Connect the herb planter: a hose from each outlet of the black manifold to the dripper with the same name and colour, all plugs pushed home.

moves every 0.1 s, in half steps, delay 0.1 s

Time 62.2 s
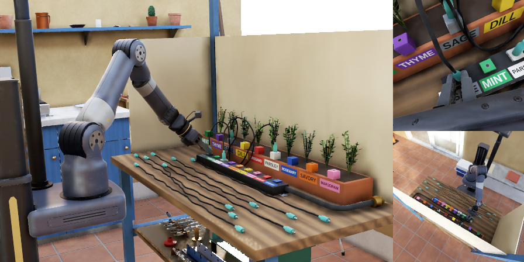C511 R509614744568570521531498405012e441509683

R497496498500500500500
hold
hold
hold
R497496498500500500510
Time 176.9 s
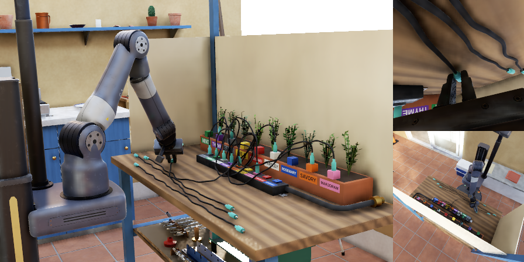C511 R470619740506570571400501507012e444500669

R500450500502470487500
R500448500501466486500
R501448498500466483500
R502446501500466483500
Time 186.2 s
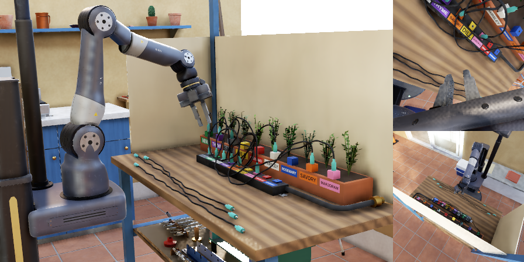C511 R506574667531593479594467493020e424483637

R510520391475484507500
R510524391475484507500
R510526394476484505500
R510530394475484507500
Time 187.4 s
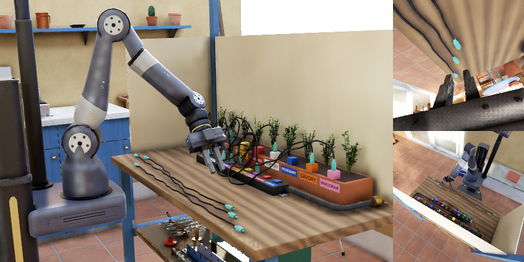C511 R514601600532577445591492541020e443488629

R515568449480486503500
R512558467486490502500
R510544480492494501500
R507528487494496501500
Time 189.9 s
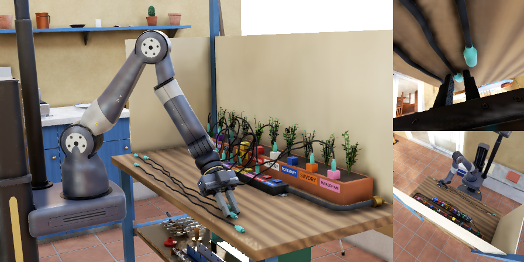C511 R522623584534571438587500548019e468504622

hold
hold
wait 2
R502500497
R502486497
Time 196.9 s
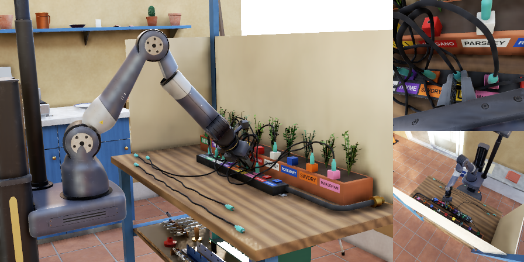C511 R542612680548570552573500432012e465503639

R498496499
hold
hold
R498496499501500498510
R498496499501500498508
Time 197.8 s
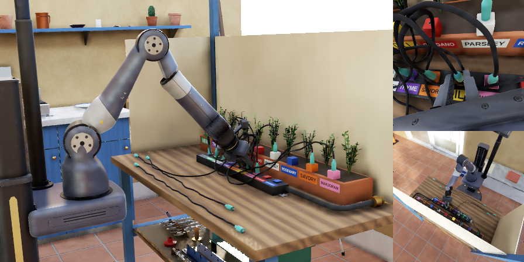C511 R542612680548570553573500432020e465502639

R485476484502502501500
R478462476505504506500
R471452472511508513500
R467446471514512518500
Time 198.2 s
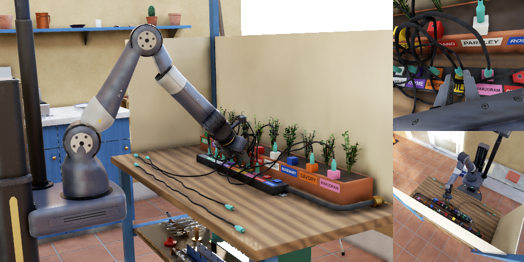C511 R538604676547570554571507430020e458497635

R462444475518514523500
R456440486520516524500
R451442499518516526500
R448446517517516527500
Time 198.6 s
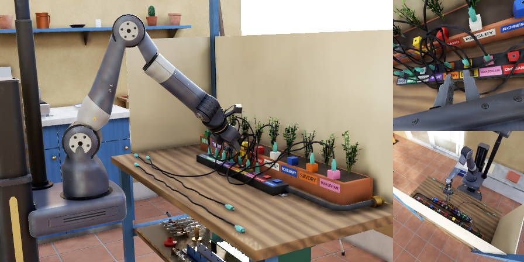C511 R528591672541570558559529424020e446490631

R446454530519516528500
R446460540519518528500
R447464546516518529500
R446470550516516529500
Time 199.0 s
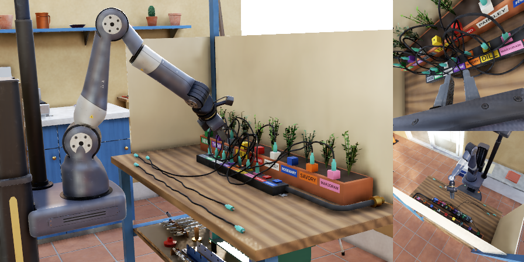C511 R517582681534571562540549423020e434485632

R444476553516516529500
R444480553515516531500
R446484554512516531500
R445488556512518531500
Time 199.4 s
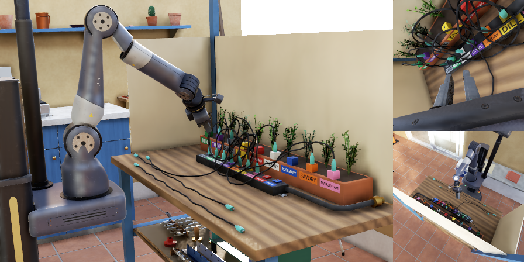C511 R504578692525571566518564425020e427484633

R443492555512518531500
R444496553512516531500
R445498556509516531500
R443500555509516531500
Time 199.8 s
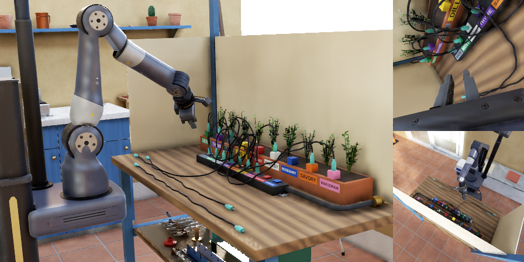C511 R492577705517571568491570429020e423483634

R444502553509516531500
R444506553508518533500
R444510553505518534500
R446512554504516532500
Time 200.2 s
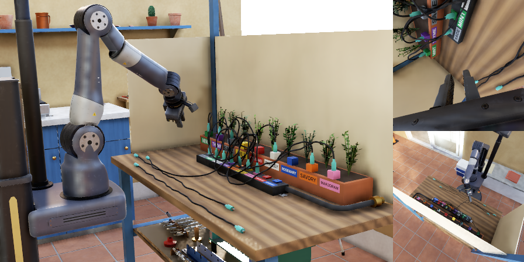C511 R479578717509571570465568436020e422483636

R446514554504516532500
R444518553504516532500
R445520552504516532500
R447524553501516533500
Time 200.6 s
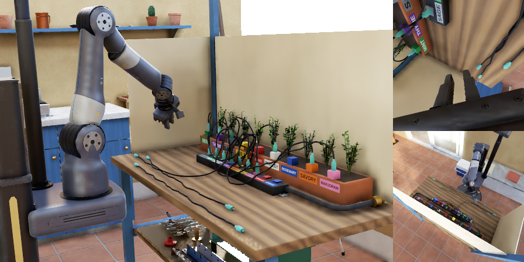C511 R467583729501571571441558443020e423484642

R451528551500518534500
R452536549500518534500
R453540548498516533500
R457544546497516532500
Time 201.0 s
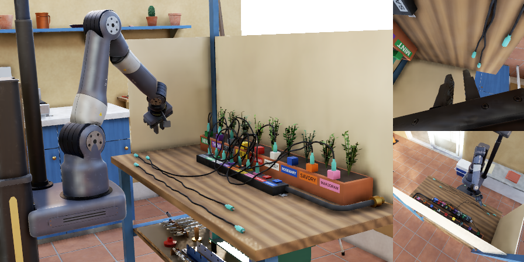C511 R456590741492571570422539451020e427487652

R462550542497516532500
R466558540497518532500
R473558537495516531500
R479558532493514530500
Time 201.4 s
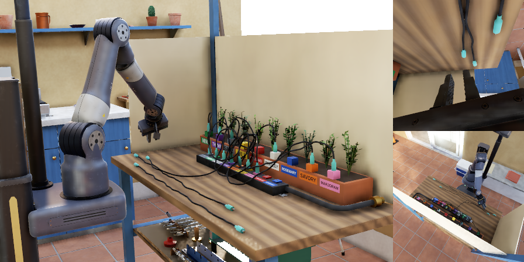C511 R449603750484571569409516461020e432494666

R484554525494514525500
R489544519496510519500
R493530513497506510500
R498518506499504504500
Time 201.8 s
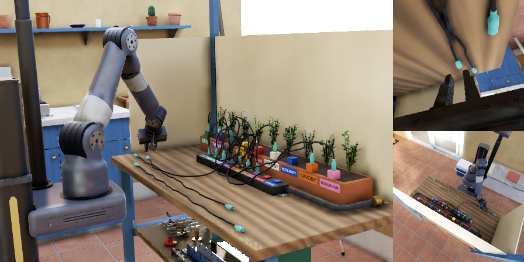C511 R446613755478571567405501468020e436500675

R499512502500502503500
hold
hold
hold
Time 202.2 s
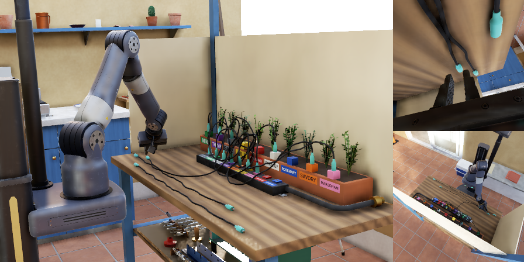C511 R446615755478570568405500469020e437502676

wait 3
R499498494
hold
hold
R499500502
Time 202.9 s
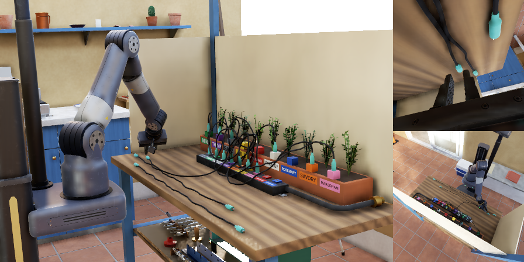C511 R446615755478570568405500469020e437501676

R494510515
R489522532
R487528535
R489526529500502500500
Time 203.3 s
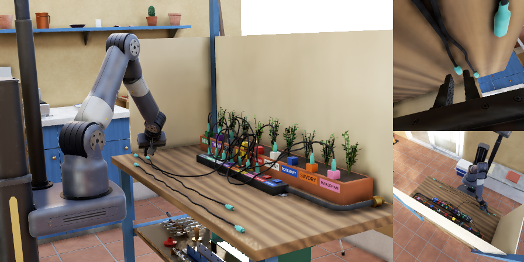C511 R444619761478570567405500469020e437505681

R493520520
R496514512
R499506504
hold
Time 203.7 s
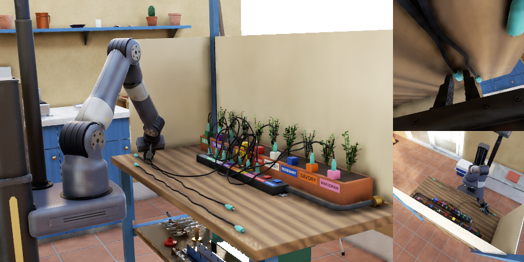C511 R443623764479571568405500470020e437509685

hold
R500498497500500500480
hold
hold
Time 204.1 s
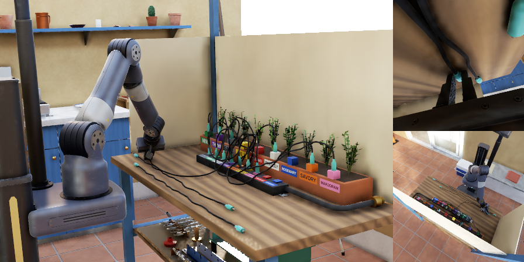C511 R443623764479571568405500470012e437509685

hold
R498494499
R500484497
R500470497500498497500
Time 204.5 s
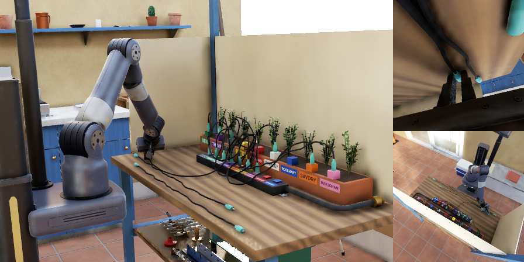C511 R443621764479571568405500470012e436508684

R501454498499492492500
R501442498498486486500
R504434495497482483500
R507428493495482479500
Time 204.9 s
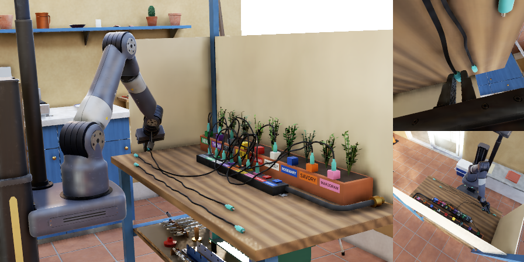C511 R443610764479574564408508461012e433501677

R517424490495480476500
R526422484494478474500
R541426478493476473500
R552430473493476473500
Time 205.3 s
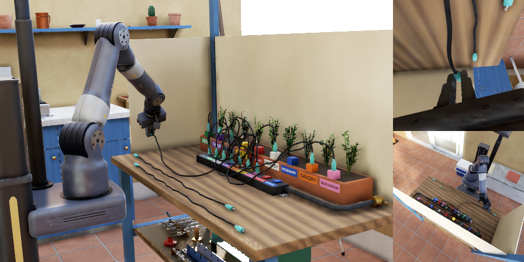C511 R449593761484580558419523446012e429494667

R562436469491476471500
R565442465491478471500
R567448465491478469500
R571452463491478469500
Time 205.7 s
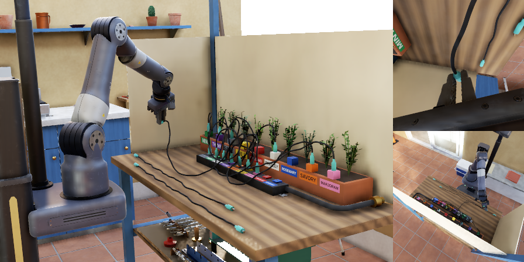C511 R463580754493586551437535431012e429490660

R574458462490480470500
R577464462490480470500
R577468462488480469500
R578470460488480469500
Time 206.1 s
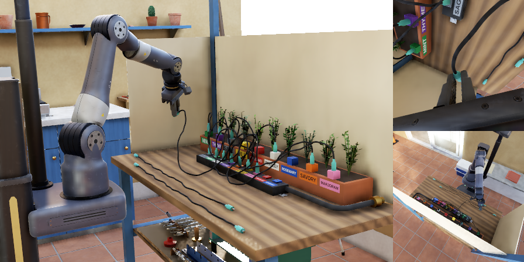C511 R480572746506590543458542419012e430489657

R579476459488480469500
R579480459486482468500
R579486459486482468500
R582490458485482469500
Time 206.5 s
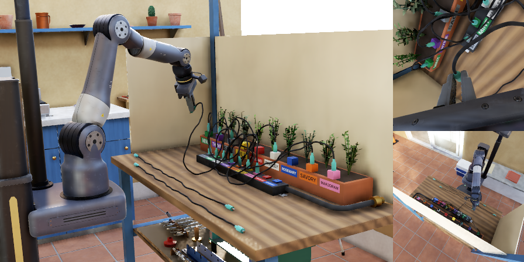C511 R498568738521591537481541411012e433489655

R581494460485484469500
R581500460485484469500
R578510460485484469500
R577520465483484468500
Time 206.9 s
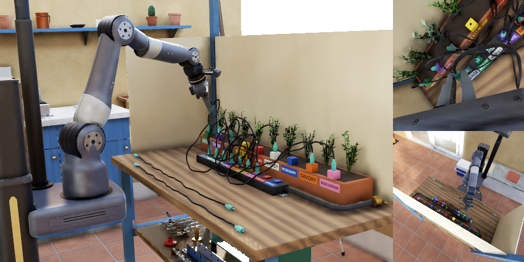C511 R516569730538588530501532405012e437491655

R575530468483484468500
R573540474483484468500
R569550483483486468500
R561556490482486470500
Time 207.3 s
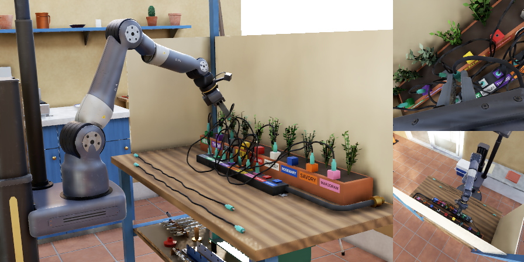C511 R532578725554580525519518403012e443495658

R551556495483488473500
R539550501485490477500
R526542504490492483500
R518530503495496489500
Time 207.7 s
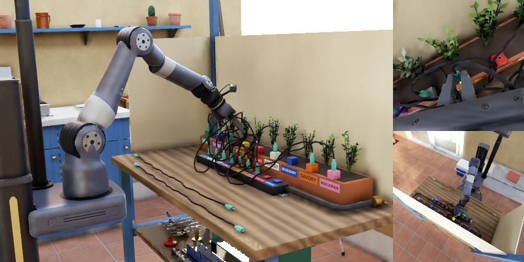C511 R542589725566572522529502404012e450501664

R510518500497498493500
R507510500
R501506498
R500502497
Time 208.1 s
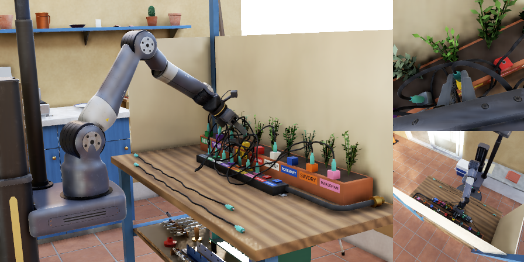C511 R544592725568570521530500404012e452503666

hold
hold
R500504497
R498512499500500497500
R498516499
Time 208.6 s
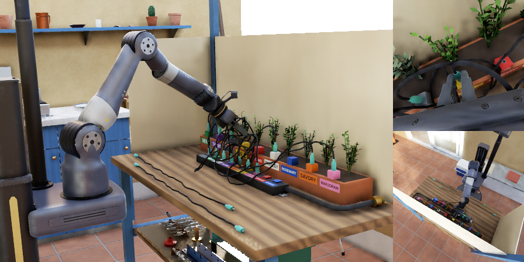C511 R544594725568570521529500404012e453503666

R498514499
R498518496500500503500
R498524496499500504500
R498532496498500506500
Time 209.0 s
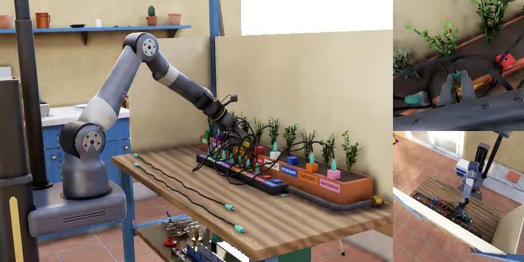C511 R544597725568570521530500404012e454505667

R498536496497500508500
R498542496496500509500
R498544496496500509500
hold
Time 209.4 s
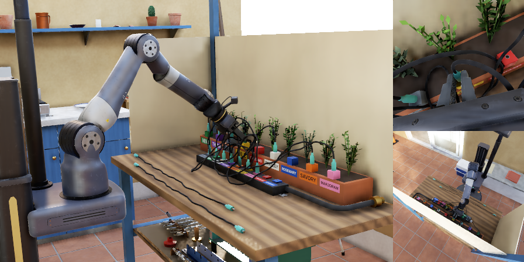C511 R544598725568570521530500405012e455505668

R498542496
R498528496498502506500
R498514496499502504500
R498504496499500502500
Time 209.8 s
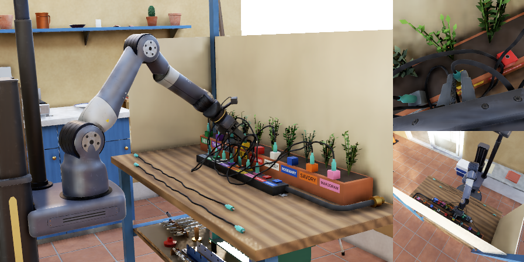C511 R544598725568570521530500404012e454505668

R500498497500500500500
R500496497
hold
hold
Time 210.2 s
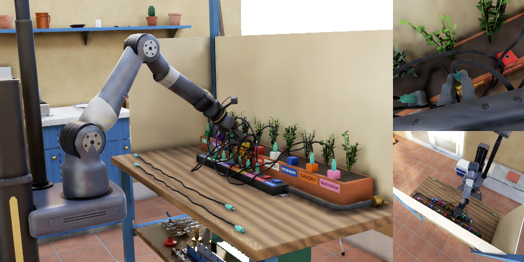C511 R544598725568570521530500405012e454505667

R500496497500500500510
R500496497500500500508
hold
hold
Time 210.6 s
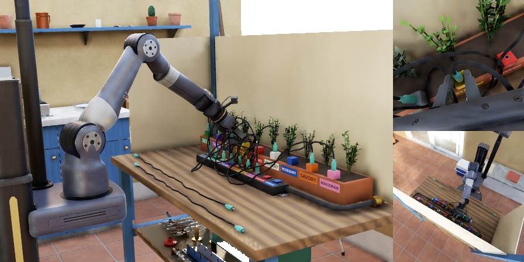C511 R544598725568570521530500404020e454505667

R494492495
R485482494
R470464490
R456448486
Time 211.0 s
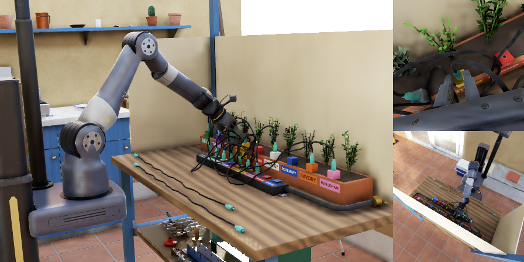C511 R541594724568570521530500405020e451502665

R451438482496496502500
R451440482489492505500
R452442480483486507500
R454444482479482509500
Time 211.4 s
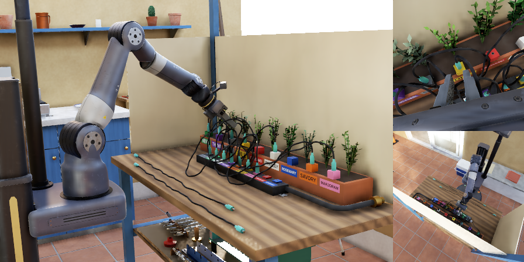C511 R530581720564574520536494407020e441493658

R453440476476482510500
R452436468476480510500
R454434457475478511500
R462442443472478512500
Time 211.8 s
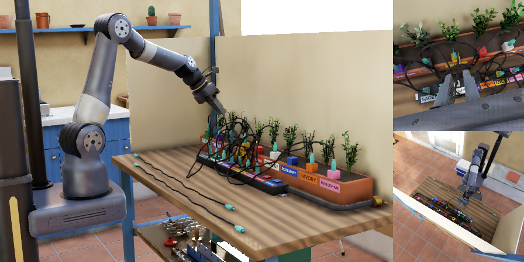C511 R520567714556581515551481416020e431487649

R472452430472478512500
R481466417472478512500
R489480410472478512500
R494490406472478512500
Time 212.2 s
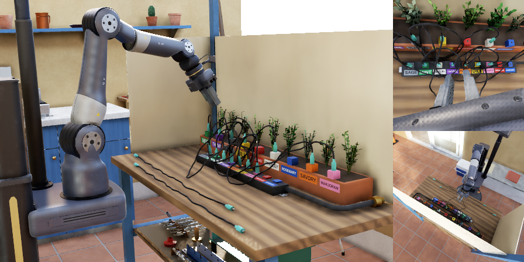C511 R515559697547588506566469432020e425484641

R495500408472478512500
R495506408472478512500
R495514408470478510500
R497518409470478510500
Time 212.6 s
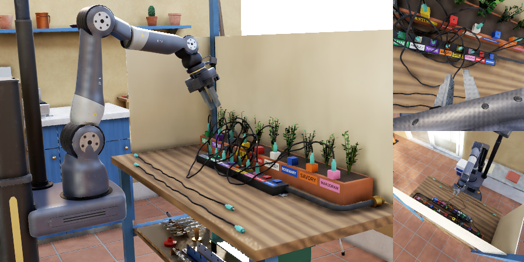C511 R514560677539592494579463452020e423483636

R497524412472478512500
R496528413473478510500
R495530412473478510500
R495532415472478512500
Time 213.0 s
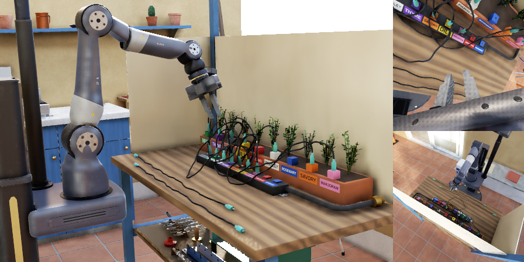C511 R514566658534592482589462474020e422483633

R497538416472478512500
R495542418472478512500
R496544420473478510500
R496548423473478510500
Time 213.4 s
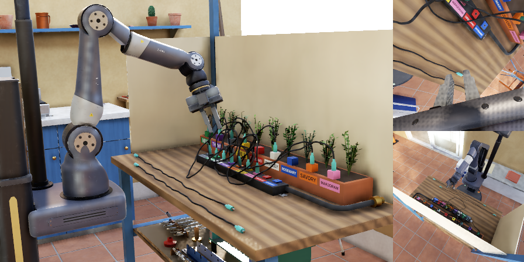C511 R513576640530590468594467498020e425483632

R498552427472478512500
R499556430470478510500
R501560434473478510500
R501564437473478510500
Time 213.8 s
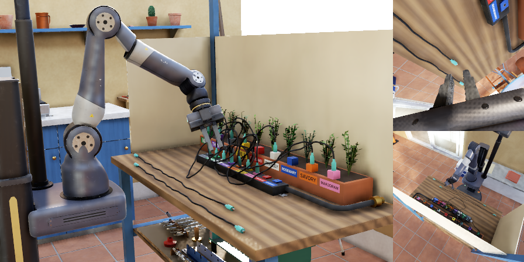C511 R513588624530584455595477520020e432485633

R502568442473478510500
R505572449473478510500
R507572456473478510500
R510568463476480510500
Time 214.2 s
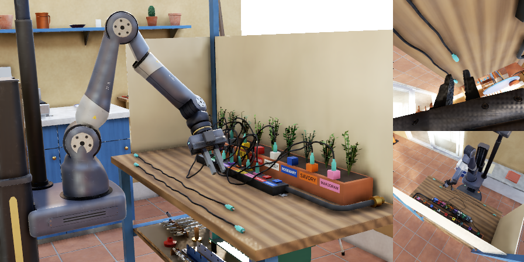C511 R514604612532576443591491540020e447491635

R508558471481484509500
R507542480486490505500
R504526488493494503500
R502516494
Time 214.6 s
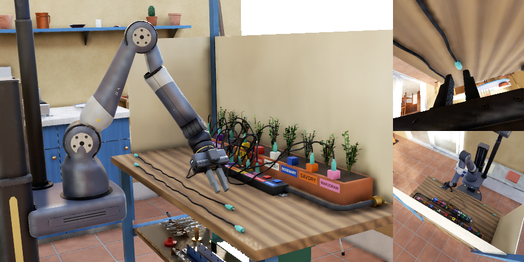C511 R516614608534571438588500548020e458497636

R501508496
hold
hold
hold
R500500500498500499500
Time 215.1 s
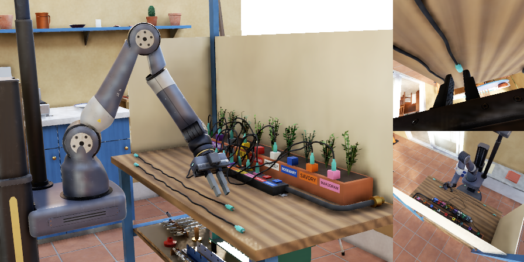C511 R516615607534571438588500548020e459498636

R500502497
R508512486500498500500
R516524472
R518530469
